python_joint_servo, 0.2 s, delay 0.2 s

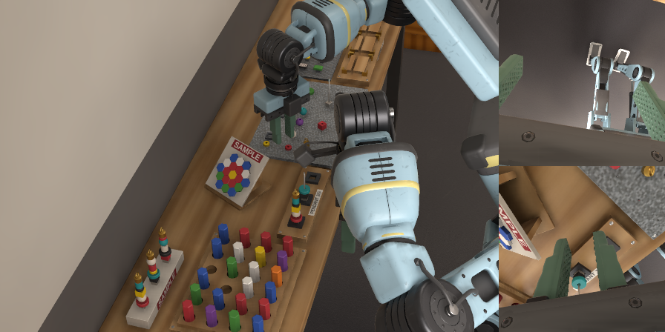R joints 131 16 -99 74 -77 87 -88, 585 -72 933, -1 1 -100, -58 -82 0, 24. L joints 149 65 -81 124 -59 111 -114, 355 293 1093, 0 0 -100, 0 -100 0, 110. Torso joints 361. Base. Camera 187 1230 2040, 26 -71 -66, -95 -30 -5
right.servo_j([2.293, 0.281, -1.732, 1.296, -1.352, 1.516, -1.533])
right.gripper.move(0.024)
left.servo_j([2.598, 1.131, -1.410, 2.163, -1.023, 1.934, -1.987])
left.gripper.move(0.110)
torso.move(0.361)
base.move(0.000, 0.000, 0.000)

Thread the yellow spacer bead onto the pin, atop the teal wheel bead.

right.servo_j([2.227, 0.315, -1.780, 1.097, -1.380, 1.472, -1.209])
